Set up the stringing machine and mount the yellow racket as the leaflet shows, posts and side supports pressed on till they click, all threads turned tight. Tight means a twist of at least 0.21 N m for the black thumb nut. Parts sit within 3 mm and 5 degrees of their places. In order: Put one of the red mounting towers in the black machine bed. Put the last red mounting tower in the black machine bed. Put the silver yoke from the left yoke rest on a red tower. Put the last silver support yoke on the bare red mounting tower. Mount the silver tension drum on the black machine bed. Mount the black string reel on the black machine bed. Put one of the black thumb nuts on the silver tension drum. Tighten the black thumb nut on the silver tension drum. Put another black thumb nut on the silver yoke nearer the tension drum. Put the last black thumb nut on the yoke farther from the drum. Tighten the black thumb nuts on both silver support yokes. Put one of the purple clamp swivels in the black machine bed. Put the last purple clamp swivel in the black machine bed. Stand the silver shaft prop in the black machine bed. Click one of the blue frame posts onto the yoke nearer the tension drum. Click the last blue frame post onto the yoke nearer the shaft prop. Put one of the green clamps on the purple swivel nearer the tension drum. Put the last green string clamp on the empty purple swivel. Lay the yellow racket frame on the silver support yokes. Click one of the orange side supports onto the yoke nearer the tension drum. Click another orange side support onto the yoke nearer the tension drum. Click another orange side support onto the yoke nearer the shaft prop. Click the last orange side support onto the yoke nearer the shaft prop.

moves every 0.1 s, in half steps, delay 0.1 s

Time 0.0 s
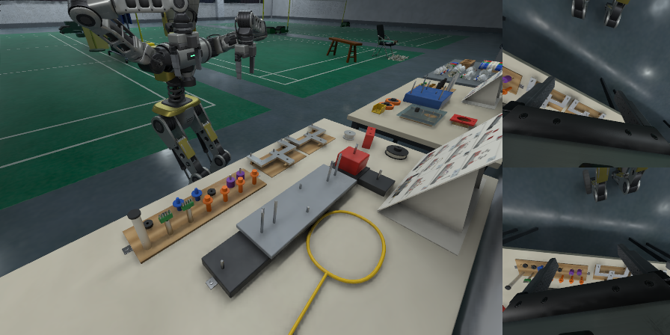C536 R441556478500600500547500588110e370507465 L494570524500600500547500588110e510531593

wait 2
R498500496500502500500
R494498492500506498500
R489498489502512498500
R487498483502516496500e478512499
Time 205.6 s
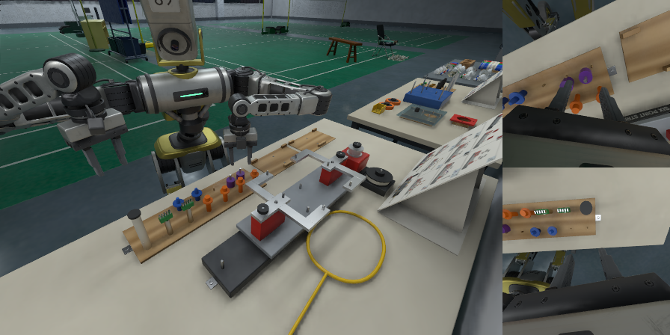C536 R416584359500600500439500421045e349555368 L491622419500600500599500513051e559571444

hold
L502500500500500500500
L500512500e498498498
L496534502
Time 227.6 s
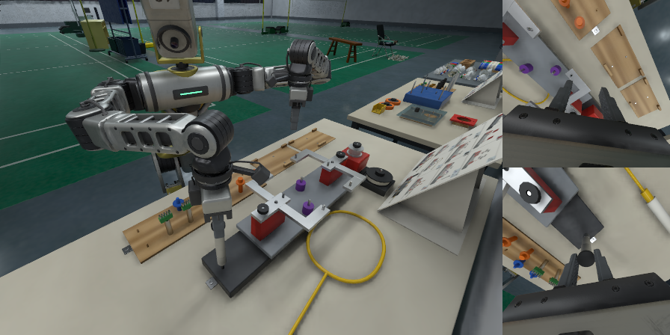C536 R483598326499600499521500402028e419555357 L535584421500600500514500599050e567555481

R500512498
R500510500
R500510500
R498510500
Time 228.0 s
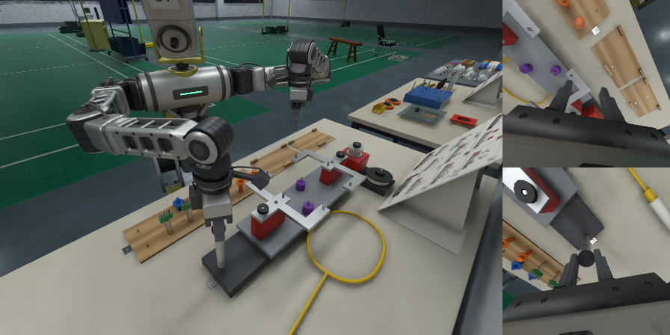C536 R483601325499600499521500402028e419556357 L535584421500600500514500599050e567555481

R498510500
R500510500
R500510500
R500510500
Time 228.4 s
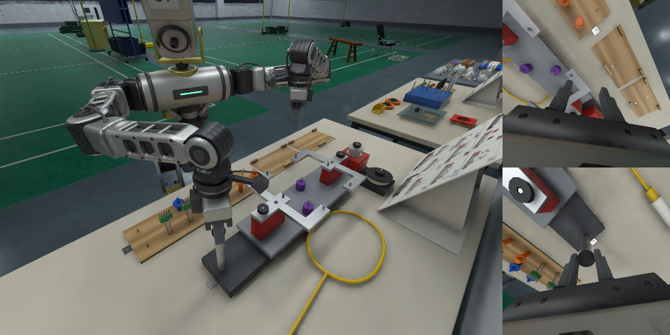C536 R483603326499600499521500402028e419558356 L535584421500600500514500599050e567555481

R500510500
R500508500
hold
hold
R500504498502500500521 L475510489500502500490
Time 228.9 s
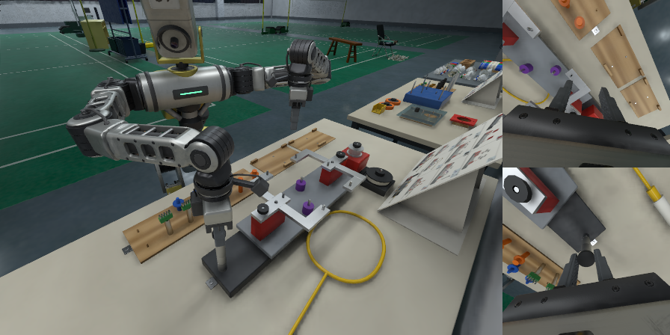C536 R483604326499600499521500402028e419558356 L535584421500600500514500599050e567555481

R498500500 L447522479500506500500
R492478502500498500500 L426530470500508500500
R480454509498496500500 L416534466500510500500
R453454525500492500500 L410538467500512500500e488494417
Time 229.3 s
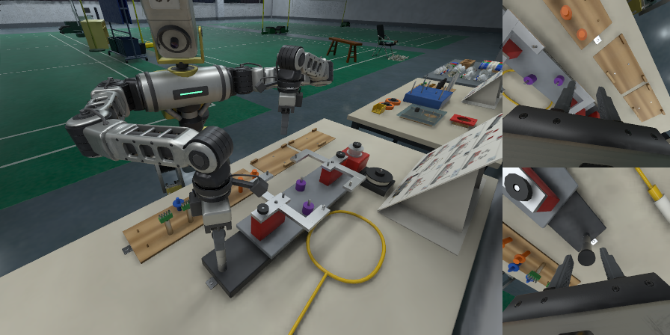C536 R481601326499600500522500402049e416556356 L523589416500600500518500598040e566555467

R426466536500488500500e409486481 L408538465500512502500e479494411
R412474541500486500500 L408536463500510502500e471498405
R408478545502486500500 L408536465500510500500
R408480545502486500500e400488501 L410536465498512500500
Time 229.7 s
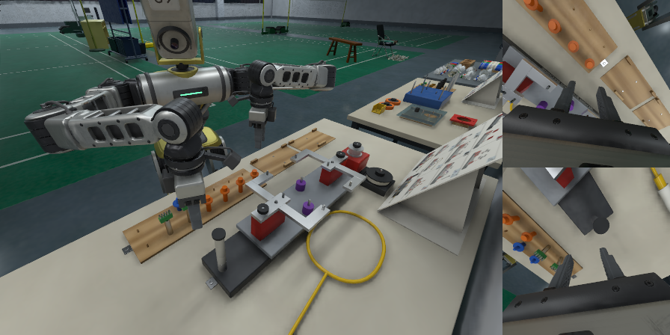C536 R468594333499600499530499405049e400554353 L505596410500600501526499597040e562554452

R408480545502488502500e404480509 L410538465498512502500
R408480545502488502500e407486515 L410538465500510502500
R408482545502486500500 L410536465500510500500
R408482545502486500500 L408538465500512500500
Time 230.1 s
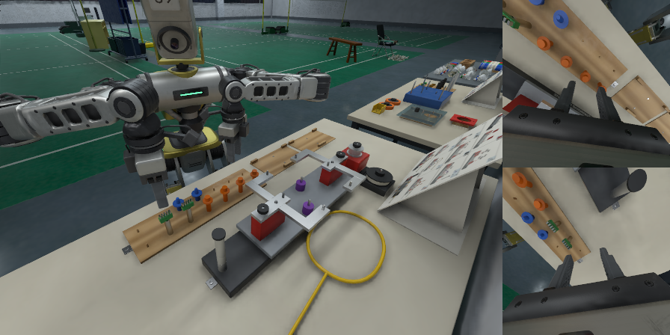C536 R448590343500600499539499408049e379551354 L485605402500600500534500594040e550556431

R408480545502486502500 L410538465498512502500
R410480543502486502500 L412538465498510502500
R414482543502488500500 L418540466500510500500
R428484536502490500500 L439544475500508500500
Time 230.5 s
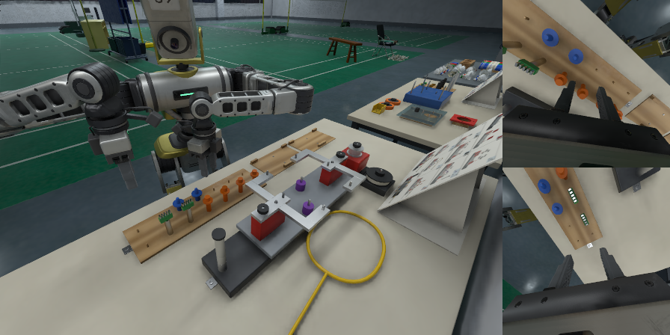C536 R428586353500600499549499413049e360553361 L464613394500600500542500591040e533560415

R445488527502492502500 L465542486
R471494514 L488524493498502502500
hold
hold
